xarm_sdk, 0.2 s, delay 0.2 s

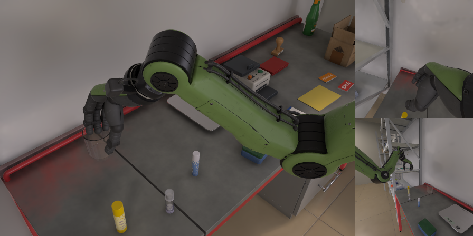R 624 -292 1017, 26 21 -94, 64 -77 0, 46, tips 15 16 124, 21 78 125, 4 77 125, -12 78 122. Camera 470 137 1435, 3 -76 -65, -100 -4 0
arm.set_servo_cartesian([623.5, -292.1, 1016.8, 179.8, -19.8, 39.9])
arm.set_gripper_position(410)
arm.move_thumb(15.0, 16.2, 124.2)
arm.move_index(21.0, 77.8, 125.1)
arm.move_middle(4.0, 77.3, 125.4)
arm.move_ring(-12.4, 78.1, 121.8)

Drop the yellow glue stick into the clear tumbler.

arm.set_servo_cartesian([623.6, -291.6, 978.1, 179.8, -19.9, 40.0])
arm.move_thumb(15.1, 16.7, 123.9)
arm.move_index(21.0, 77.9, 125.0)
arm.move_middle(4.0, 77.7, 125.9)
arm.move_ring(-12.5, 78.7, 121.7)
